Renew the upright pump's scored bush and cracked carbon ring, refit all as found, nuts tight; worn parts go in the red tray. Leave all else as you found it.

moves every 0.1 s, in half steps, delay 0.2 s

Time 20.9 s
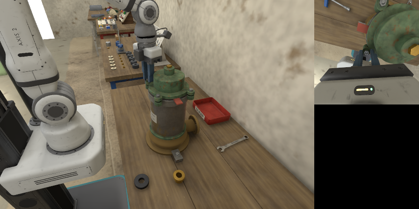C536 R495576394500600500554500416022e421476357

R500500500499624502500
R500500500499622502500
R500500500500622500500
R500498500500622500500
R500500500500622500500
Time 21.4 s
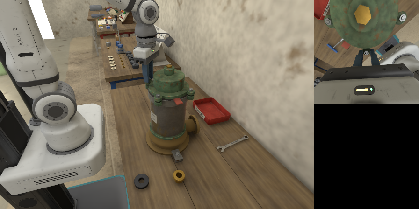C536 R495576394500600500449500414022e421476357

R500500500500624500500
R500500500499624502500
R500500500499622502500
R500500500500614500478
R500500500500574500500
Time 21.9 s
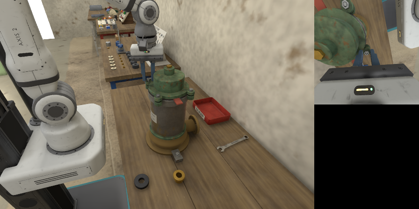C536 R495576394500600500400500508022e421476357

hold
R500500500500504500500
hold
hold
R500500500500492500500
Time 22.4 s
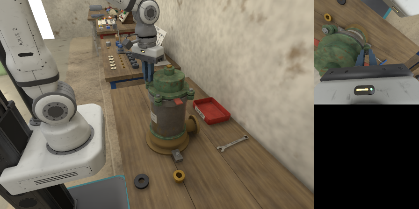C536 R495576394500600500419500559012e421476357

R500500500500450500500
R500500500500404500500
R500500500501382498500
R500500500501378498500
R500500500501376498500
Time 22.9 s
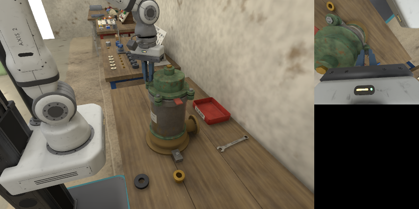C536 R495576394500600500404500528012e421476357

R500500500500374500500
R500500500500376500500
R500500500500376500500
R500500500501376498500
R500500500501376498500
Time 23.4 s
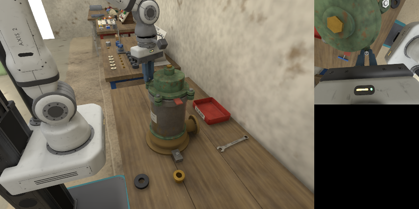C536 R496576394500600500433500426012e421476357

R500500500500376500500
R498498499500376500500
R498498499500376500500
R498498499500376500500
R498498499500374500500
